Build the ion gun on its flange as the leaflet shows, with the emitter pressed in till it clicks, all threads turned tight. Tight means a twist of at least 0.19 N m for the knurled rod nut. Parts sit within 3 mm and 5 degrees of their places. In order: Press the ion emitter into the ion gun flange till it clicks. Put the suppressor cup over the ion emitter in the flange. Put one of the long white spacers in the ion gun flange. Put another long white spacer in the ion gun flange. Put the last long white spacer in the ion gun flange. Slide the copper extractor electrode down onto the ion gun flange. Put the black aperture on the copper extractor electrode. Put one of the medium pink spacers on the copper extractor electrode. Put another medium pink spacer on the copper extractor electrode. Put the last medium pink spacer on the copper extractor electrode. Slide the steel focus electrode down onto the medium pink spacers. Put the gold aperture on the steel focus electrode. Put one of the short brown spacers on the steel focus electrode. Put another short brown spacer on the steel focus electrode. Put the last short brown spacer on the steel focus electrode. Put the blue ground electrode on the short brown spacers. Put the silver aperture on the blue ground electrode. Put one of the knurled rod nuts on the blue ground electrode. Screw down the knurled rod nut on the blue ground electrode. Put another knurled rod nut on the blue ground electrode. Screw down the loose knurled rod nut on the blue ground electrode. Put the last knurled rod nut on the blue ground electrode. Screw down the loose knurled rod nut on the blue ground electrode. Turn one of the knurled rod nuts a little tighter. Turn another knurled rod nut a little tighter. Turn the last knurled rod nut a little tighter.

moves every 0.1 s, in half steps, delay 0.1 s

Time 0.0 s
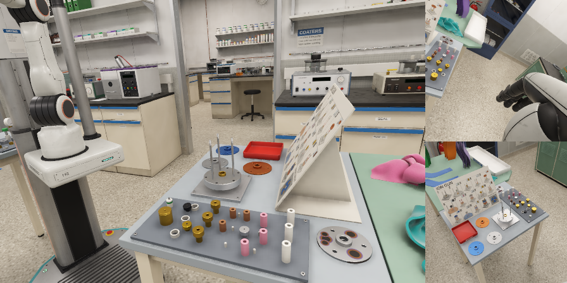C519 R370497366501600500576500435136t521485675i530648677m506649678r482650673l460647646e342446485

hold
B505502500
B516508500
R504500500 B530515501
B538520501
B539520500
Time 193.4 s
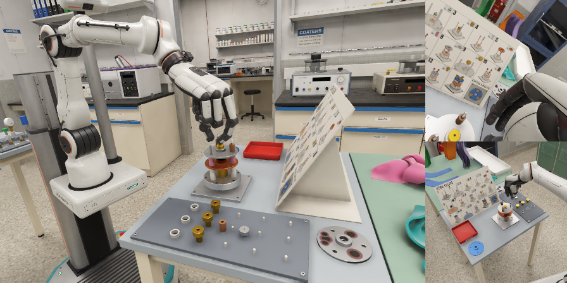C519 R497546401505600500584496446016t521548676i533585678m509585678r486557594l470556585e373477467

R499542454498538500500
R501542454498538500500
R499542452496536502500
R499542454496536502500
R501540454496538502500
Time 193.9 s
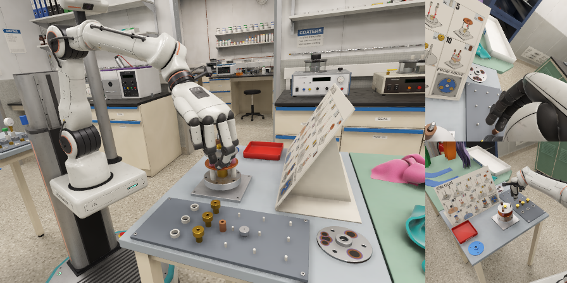C519 R497558387504600498559496420016t521548676i533585678m509585678r486557594l470556585e381478463

R501542452496538502500
R501544452496538502500
R499542452498538500500
R499540454498538500500
R499542452498538502500
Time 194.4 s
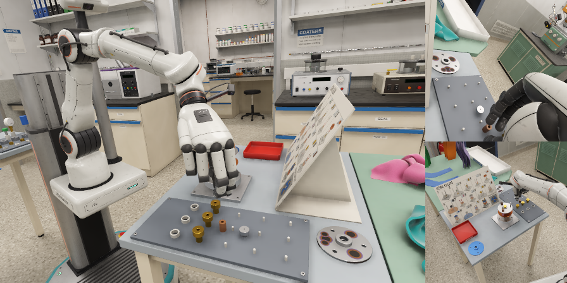C519 R497569374503600496526496404016t521548676i533585678m509585678r486557594l470556585e392482457

R499538458498532502500
R500530468498524502500
R499516480498516502500
R497506492
hold
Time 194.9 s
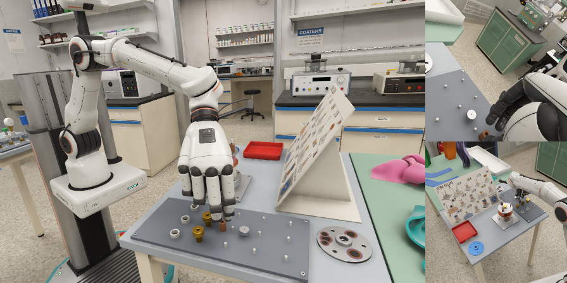C519 R498577365500600496503496400016t521548676i533585678m509585678r486557594l470556585e403488450

R498498500498500500500
hold
hold
R498512502
R498526502
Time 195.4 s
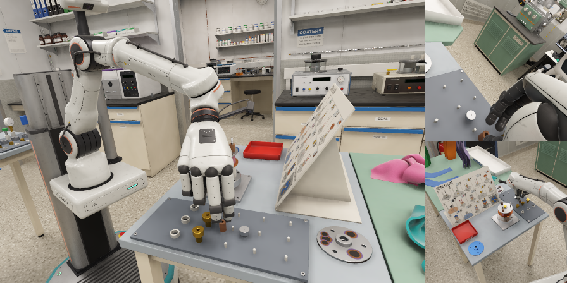C519 R498577365500600495503495400016t521548676i533585678m509585678r486557594l470556585e404489450

R498530500
R498524500
R496514500
hold
hold
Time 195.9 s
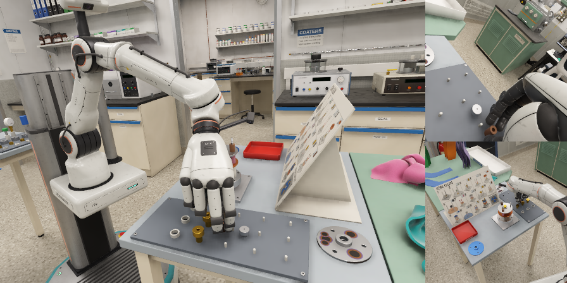C519 R497584365500600495503495400016t521548676i533585678m509585678r486557594l470556585e405490449

hold
Rt500502500i500497500m500498500
Rt500504500i500495500m500496500
Rt500504500i500495500m500496500
Rt500504500i500494500m500496500
Rt500499500i500499499m500496500
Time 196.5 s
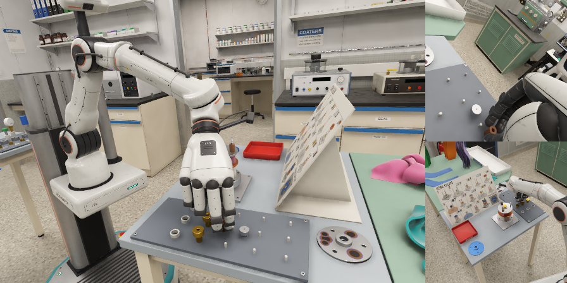C519 R497583365500600495503495400009t521551677i534581679m509581678r486557594l470556585e405490450

Ri500500499m500496500
Rm500495500
Rt501505499i500497500m500500499l500500499
Rt501509498i499495499m500499498r500500496l500500497
Rt500507498m500500499l501500496
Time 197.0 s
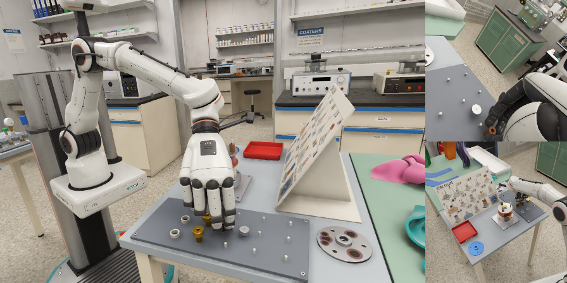C519 R497583365500600495503495400007t521550677i534580678m509578677r486557594l470556584e405490450

Rt501506498m500498499r500500496l501501496
Rt501507498i499495498m500497499r500500496l501501496
Rr499500496
Rr499501496l500501497
Rt502508498r500501496l500501497
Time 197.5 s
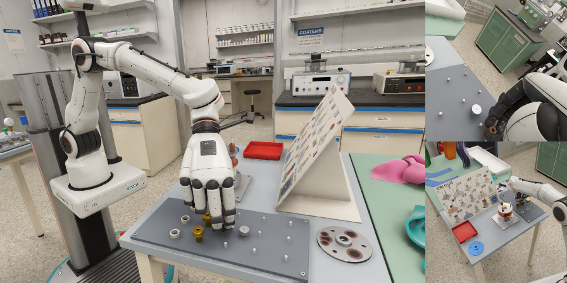C519 R497583365500600495503495400005t520552676i534579678m509578677r486557586l470557578e405490450

R498496500r500501496l500501497
R498482500
R498466504r499501497l500501497
R496446526
R492434551r500502498l500501498
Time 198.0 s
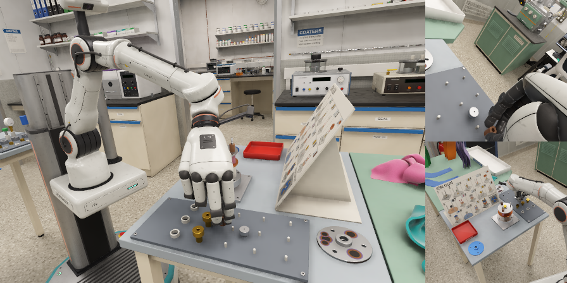C519 R497579366500600495503495400005t521552676i534579678m509578677r486559581l469559574e404489450

R489426567500498500500
R489426575t503509497i499494498r500502499
R488426581t503510497m500496498
R488426581t503511497i498493498
R488424581502498502500
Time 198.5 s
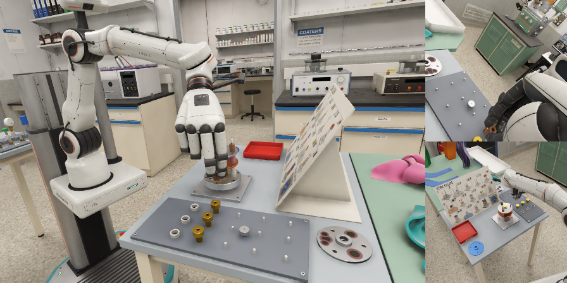C519 R495559386501600494503494400004t521553676i534579678m509578677r486561580l469559572e394482460

R488426581
R488440581
R490454579
R490474563
R493490543502498502500
